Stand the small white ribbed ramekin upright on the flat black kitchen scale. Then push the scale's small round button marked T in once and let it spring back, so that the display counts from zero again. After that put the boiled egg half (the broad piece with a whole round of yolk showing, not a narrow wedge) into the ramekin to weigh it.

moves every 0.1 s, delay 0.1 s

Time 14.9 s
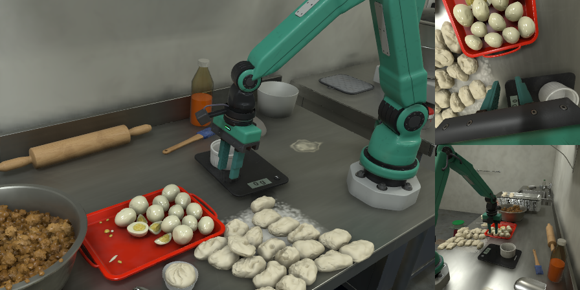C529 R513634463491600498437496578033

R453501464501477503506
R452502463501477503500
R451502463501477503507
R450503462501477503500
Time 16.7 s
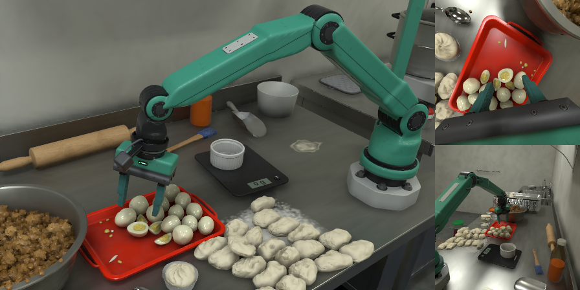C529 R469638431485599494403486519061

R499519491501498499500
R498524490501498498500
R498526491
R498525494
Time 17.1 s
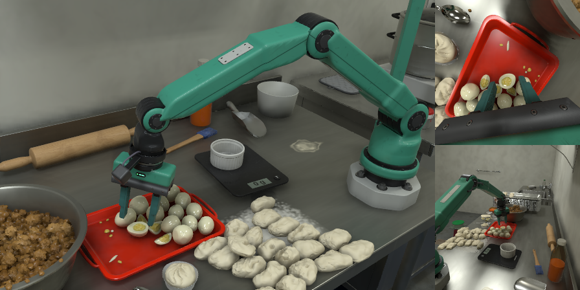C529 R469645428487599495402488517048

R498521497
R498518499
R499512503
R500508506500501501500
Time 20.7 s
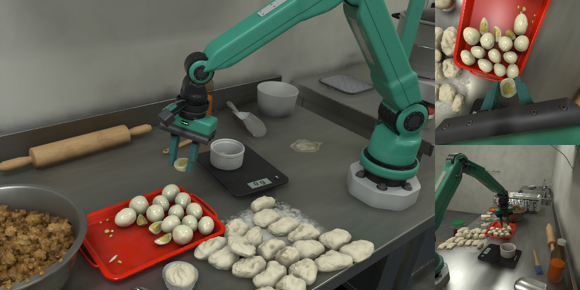C529 R491629466487599498408489537032

R539502563500514498500
R539503563500514498500
R539505563500515499500
R537506561500515499500
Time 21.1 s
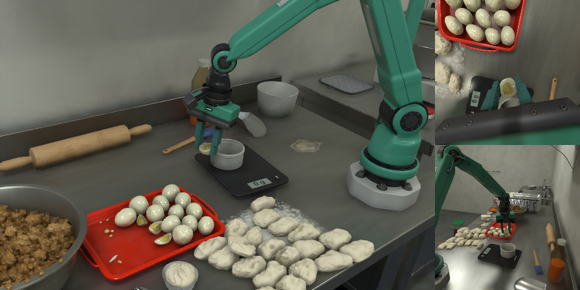C529 R504630486488599500415490552032

R535507557500515499500
R528507546500513499500
R521506535500510499500
R512503521500506499500
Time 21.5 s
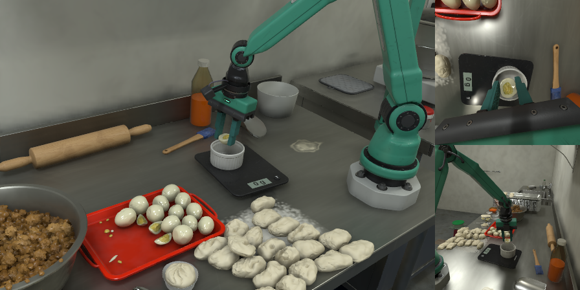C529 R515632502489599502424491564032

hold
hold
hold
hold
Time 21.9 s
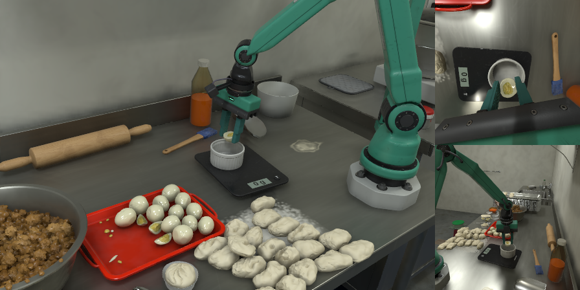C529 R516632504490599502425491566032

R499507501
R499514501
R499521501
R498523500
R498524500
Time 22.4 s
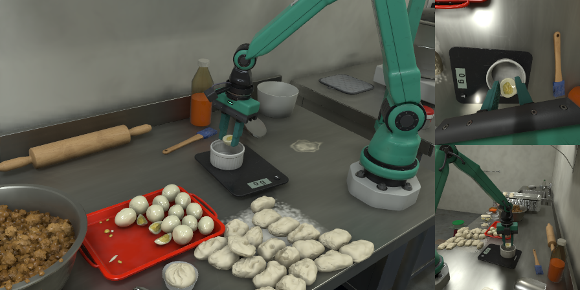C529 R516637505490599502425491566032

R498522500
R498520500
R499517500
R499511500
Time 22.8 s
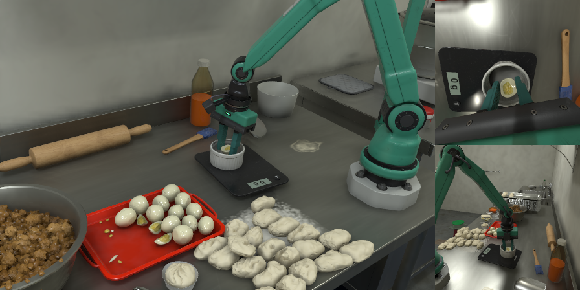C529 R515644505490599502425491566032

hold
R500502500
hold
hold
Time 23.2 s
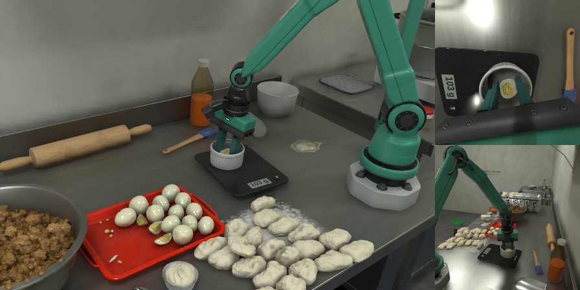C529 R515646505490599502425491566032

hold
R500500500500500500510
hold
hold
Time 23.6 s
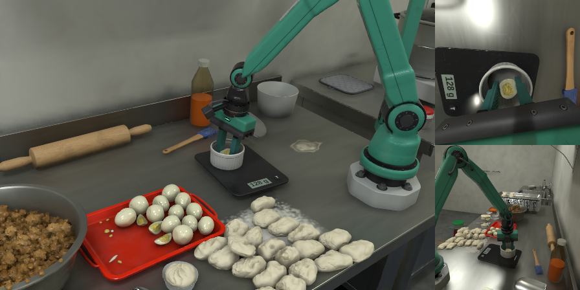C529 R515646505490599502425491566042

hold
R500499500
R501493500
R502484500
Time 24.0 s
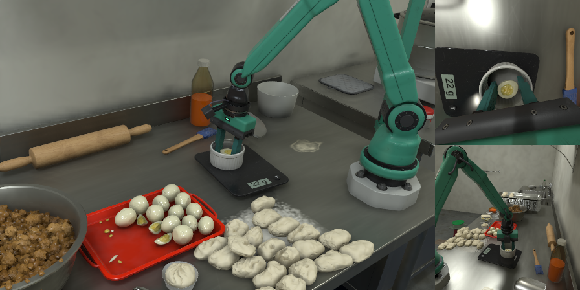C529 R515646505490599502425491566042

R503472500500500501500
R504464499500500502500
R507463499501500508500
R510466498502500513500
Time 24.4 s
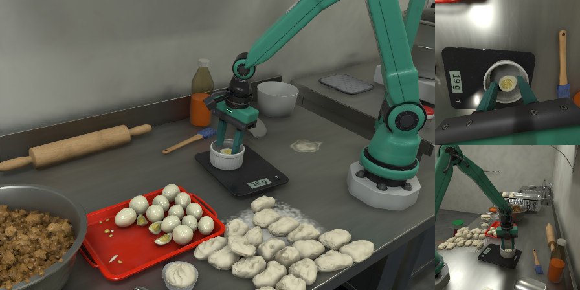C529 R516637505488599502426490566042

R512471498503500519500
R513474498503500521500
R513477498503500521500
R512480498503500520500
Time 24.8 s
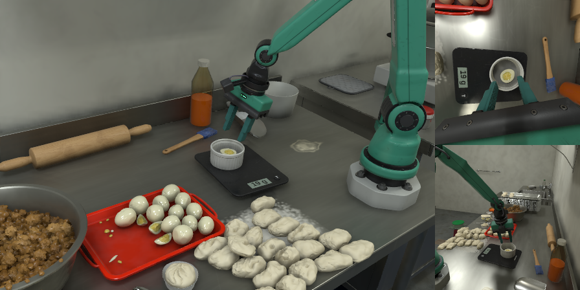C529 R519628504471596505429475566042

R509484499502500516500
R507488499502500512500
hold
hold
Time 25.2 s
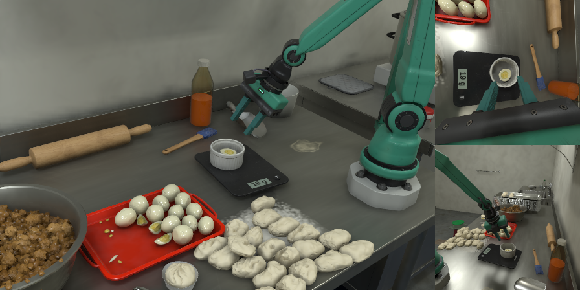C529 R523622504452587508436459564042

hold
hold
hold
hold
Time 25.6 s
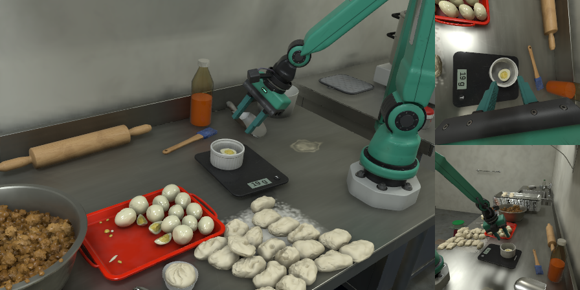C529 R523622504451587508436458564042

hold
hold
hold
hold
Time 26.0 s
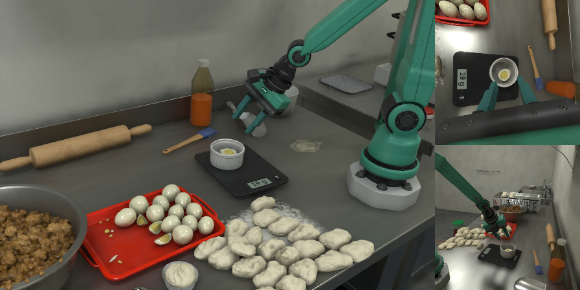C529 R523622504451587508436458564042

hold
hold
hold
hold
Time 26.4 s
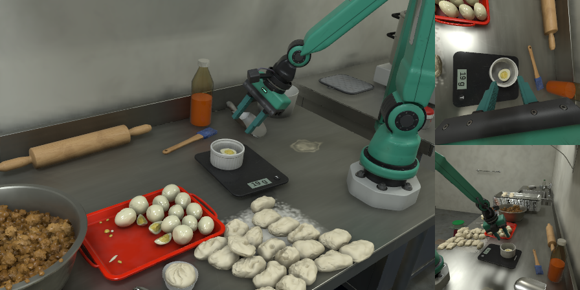C529 R523622504451587508436458564042

done
